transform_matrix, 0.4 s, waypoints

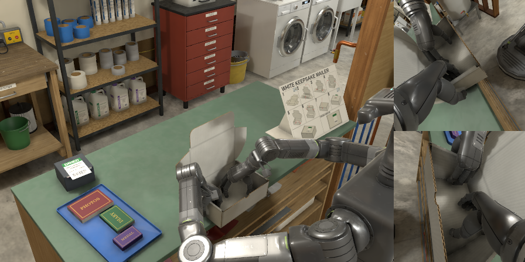R 487 2 880, -2 -7 -100, 65 76 -6, 68, tips 15 6 124, 21 89 125, 4 89 125, -13 89 122, -28 90 109. L 491 151 880, 0 11 -99, 1 99 11, 35, tips 16 -24 123, 21 -74 125, 4 -75 124, -12 -73 121, -27 -72 109. Base. Camera -196 867 1869, 61 -58 -54, -68 -73 1
right matrix: -0.762 0.647 -0.015 0.487 0.646 0.760 -0.069 0.002 -0.033 -0.062 -0.998 0.880; gripper: 0.068; thumb: 0.015 0.006 0.124; index: 0.021 0.089 0.125; middle: 0.004 0.089 0.125; ring: -0.013 0.089 0.122; little: -0.028 0.090 0.109
left matrix: -1.000 0.011 0.005 0.491 0.011 0.994 0.111 0.151 -0.003 0.111 -0.994 0.880; gripper: 0.035; thumb: 0.016 -0.024 0.123; index: 0.021 -0.074 0.125; middle: 0.004 -0.075 0.124; ring: -0.012 -0.073 0.121; little: -0.027 -0.072 0.109
base: 0.000 0.000 0.000

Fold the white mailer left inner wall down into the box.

right matrix: -0.764 0.644 -0.040 0.483 0.644 0.757 -0.105 -0.003 -0.037 -0.106 -0.994 0.869; gripper: 0.053; index: 0.021 0.079 0.126; middle: 0.004 0.087 0.125; ring: -0.013 0.089 0.121
left matrix: -1.000 0.011 0.002 0.491 0.011 0.992 0.125 0.156 -0.001 0.125 -0.992 0.879; gripper: 0.018; thumb: 0.016 -0.026 0.123; index: 0.021 -0.070 0.125; middle: 0.004 -0.072 0.125; little: -0.027 -0.070 0.109
